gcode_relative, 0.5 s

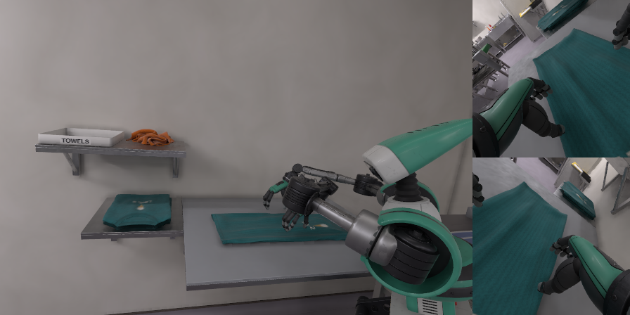R 606 -274 883, -5 4 -100, 70 71 -1, 76, tips 15 2 125, 21 92 126, 4 92 125, -13 93 122, -27 91 108. L 452 -129 884, 7 -7 -99, -72 -69 0, 75, tips 15 -2 124, 21 -92 125, 4 -92 125, -12 -92 122, -27 -91 109. Base. Camera 137 896 1354, 52 -83 -19, -84 -54 9

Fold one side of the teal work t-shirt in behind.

T1 G91 G1 X0.4 Y-0.7 Z-0.3 A0.0 B0.0 C0.0 S75.7
T2 G91 G1 X-0.9 Y-1.0 Z-0.3 A0.0 B0.0 C0.0 S75.2
